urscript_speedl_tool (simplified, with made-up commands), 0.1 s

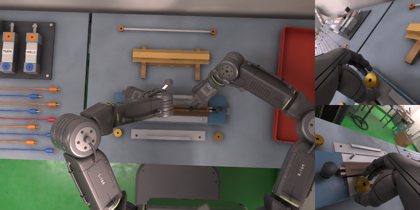R 154 1170 151, 0 100 0, -73 0 -68, 35, tips 13 15 105, 20 63 106, 5 63 105, -8 34 52, -18 33 47. L -75 1169 159, 0 100 0, 93 0 -38, 36, tips 12 -15 104, 20 -63 105, 5 -63 105, -9 -35 52, -18 -32 48. Base. Camera 1240, 0 99 11, 100 0 0

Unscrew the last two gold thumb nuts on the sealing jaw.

right: speedl(in_tool([0.000, 0.000, 0.000, 0.01, 0.00, 1.66]), a=5)
right: rq_move(145)
right: set_thumb([0.000, 0.000, 0.000])
right: set_index([0.000, 0.000, 0.000])
right: set_middle([0.000, 0.000, 0.000])
right: set_ring([0.000, 0.000, 0.000])
right: set_little([0.000, 0.000, 0.000])
left: speedl(in_tool([0.000, 0.000, 0.000, 0.03, 0.07, 1.66]), a=5)
left: rq_move(142)
left: set_thumb([0.000, 0.000, 0.000])
left: set_index([0.000, 0.000, 0.000])
left: set_middle([0.000, 0.000, 0.000])
left: set_ring([0.000, 0.000, 0.000])
left: set_little([0.000, 0.000, 0.000])
set_base([0.000, 0.000, 0.00])
